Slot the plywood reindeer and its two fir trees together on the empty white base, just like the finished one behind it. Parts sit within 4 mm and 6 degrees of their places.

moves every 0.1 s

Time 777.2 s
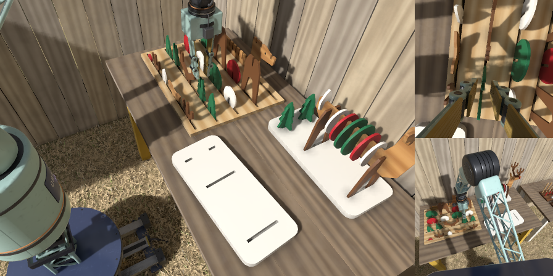C550 R497677485500600500589500545030e439501438

hold
R500500500500500500500
R500501500
R500507500
R500514500
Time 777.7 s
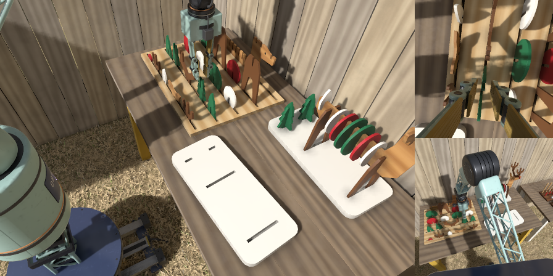C550 R496678485500600500589500545030e439501438

R500526500
R500533500
R500537500
R500534500
R500525500
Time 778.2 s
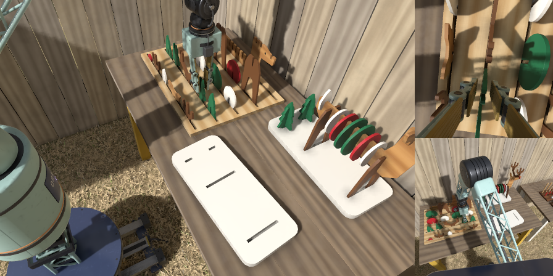C550 R496694485499600500589501545030e446511444

R500516500
R500507500
R500503500500500499500
hold
R499499500500500500470
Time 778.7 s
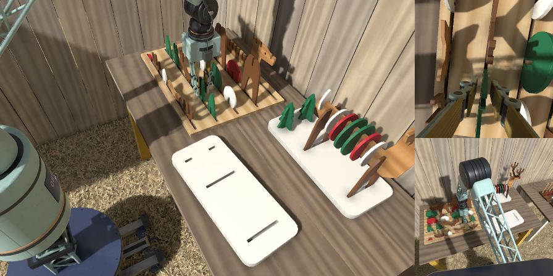C550 R496698485500600500589500545030e448514446

hold
R500500500
hold
hold
hold
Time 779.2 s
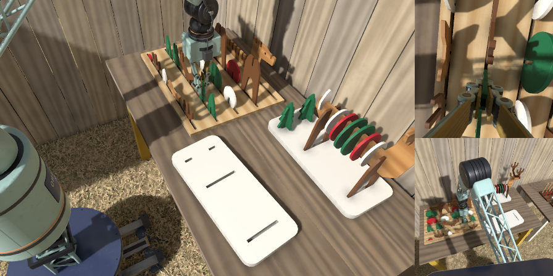C550 R496698485500600500589500545007e448514446

R500499500
R500495500
R500490500
R500486500
R500485500
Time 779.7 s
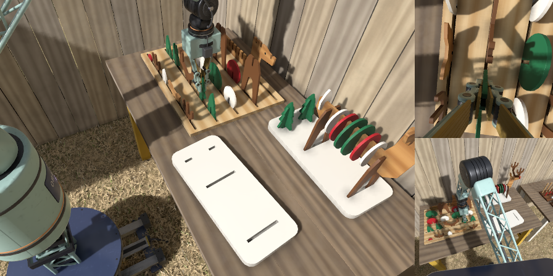C550 R496694485500600500589500545007e447511445

R500487500
R500491500
hold
hold
hold
hold
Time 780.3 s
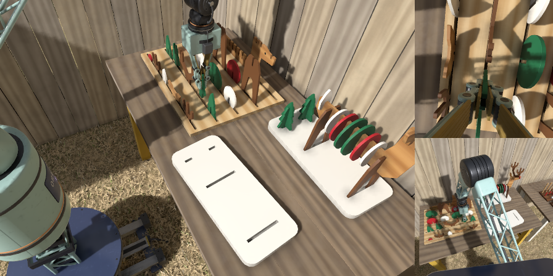C550 R496691485500600500589500545007e445509443

R500491500
R500482499
R501471496
R502467493500501500500
R502464485500506500500
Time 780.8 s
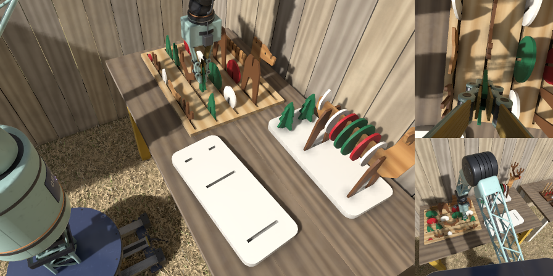C550 R497680484500600500590499544007e440502438

R503465478500511501500
R503472473499514501500
R504481472499516501500
R505489472499518501500
R505492472499519501500
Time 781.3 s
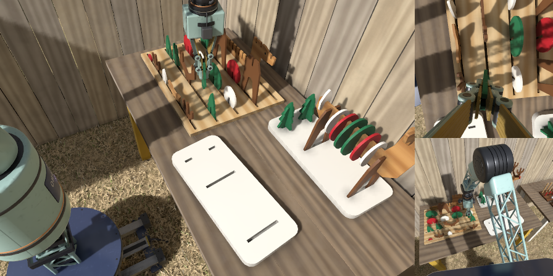C550 R499667470500600501598500520007e436493426

R504495472499519500500
R504498472499520500500
R504500473499520500500
R504501474499519500500
R504502474499519500500
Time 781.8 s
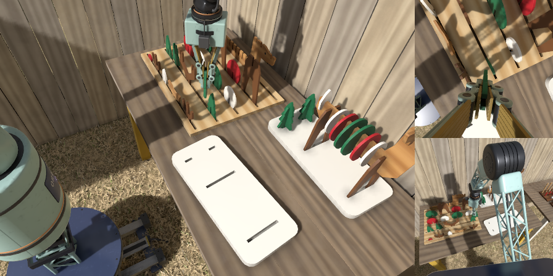C550 R501666456500600501599500483007e437490418

R504502474499519500500
R504504474499519500500
R503505474499519500500
R504506473499520500500
R504507473499519500500
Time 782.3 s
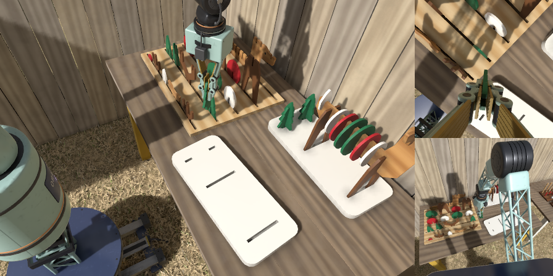C550 R503668444500600501588501453007e440489411

R504508472499519500500
R504510472499519500500
R505513470499520500500
R505517469499519500500
R505525469499515500500
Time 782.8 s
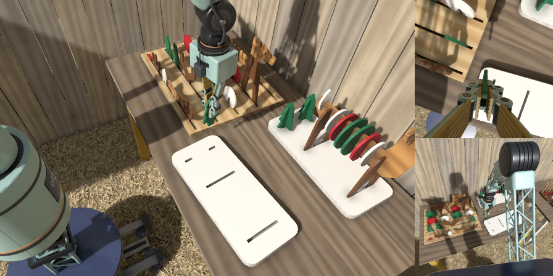C550 R506674428500600501566501425007e446491403

R504530472499511500500
R503532481499507500500
R502528489
R500521496
R500514498
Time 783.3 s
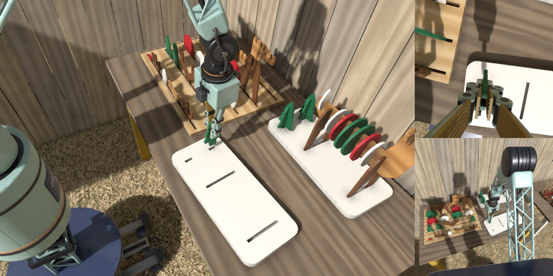C550 R507689418499600500554501416007e457500401

R500508500
R500505500
R500503500
R500502500
hold
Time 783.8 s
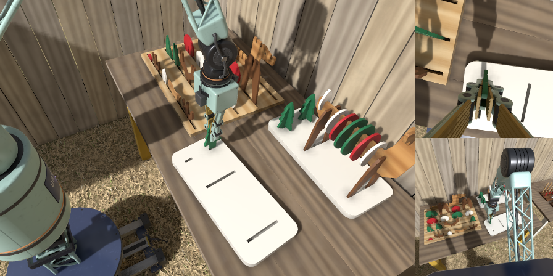C550 R507692418499600500555500416007e459501402

R500501500
hold
hold
hold
R500502500
R500503500
